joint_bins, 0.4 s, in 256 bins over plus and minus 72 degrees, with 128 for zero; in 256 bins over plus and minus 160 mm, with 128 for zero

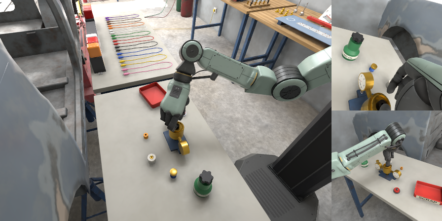R joints 35 37 72 35 -96 -65, 663 -263 110, 0 0 -100, 79 62 0, 14, tips 22 33 129, 23 80 131, 8 52 90, -13 48 80. Torso joints 705. Camera 879 115 642, -28 -63 -73, -91 41 0

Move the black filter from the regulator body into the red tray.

128 128 123 128 132 125 30 128 128 128 128 128 128 128 128 128 128 128 128 128
